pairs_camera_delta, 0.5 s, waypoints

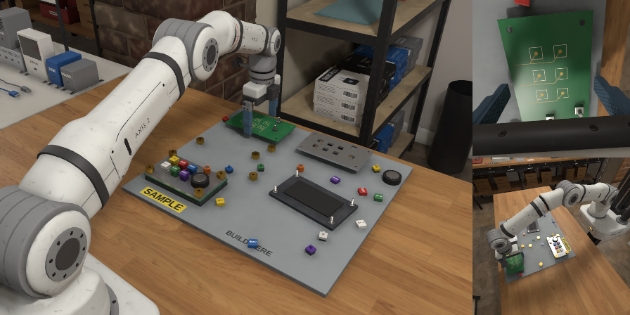R 66 -100 1237, 0 83 56, 59 -46 67, 110. Base. Camera 1508, 0 -82 -57

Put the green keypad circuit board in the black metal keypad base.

position x=+0 y=+3 z=+2 grip=-22 | base forward=+0 left=+0 turn_left=+0.0
